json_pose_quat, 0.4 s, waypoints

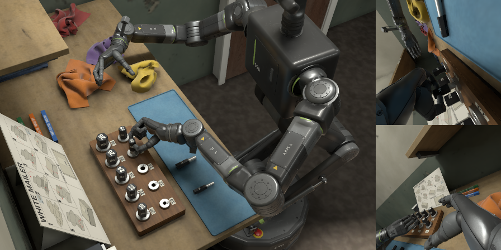R 521 -257 146, -5 97 -23, 99 9 14, 96, tips 15 -12 123, 21 106 124, 4 106 125, -13 107 122, -28 104 102. L 558 6 89, 94 6 -33, -5 100 2, 9, tips 18 -29 107, 18 -62 108, 7 -45 63, -10 -43 56, -22 -42 51. Base. Camera 753 881 1227, -27 -59 -76, -92 38 3
{"right": {"position": [0.521, -0.257, 0.146], "rotation": [0.420, -0.496, -0.606, -0.460], "gripper": 0.096, "thumb": [0.015, -0.012, 0.123], "index": [0.021, 0.106, 0.124], "middle": [0.004, 0.106, 0.125], "ring": [-0.013, 0.107, 0.122], "little": [-0.028, 0.104, 0.102]}, "left": {"position": [0.558, 0.006, 0.089], "rotation": [0.580, -0.016, 0.814, 0.024], "gripper": 0.009, "thumb": [0.018, -0.029, 0.107], "index": [0.018, -0.062, 0.108], "middle": [0.007, -0.045, 0.063], "ring": [-0.010, -0.043, 0.056], "little": [-0.022, -0.042, 0.051]}, "base": [0.000, 0.000, 0.000]}

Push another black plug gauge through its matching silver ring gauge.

{"left": {"position": [0.558, 0.006, 0.079], "gripper": 0.000, "thumb": [0.018, -0.039, 0.103], "index": [0.020, -0.053, 0.103], "ring": [-0.011, -0.043, 0.056], "little": [-0.021, -0.042, 0.052]}}
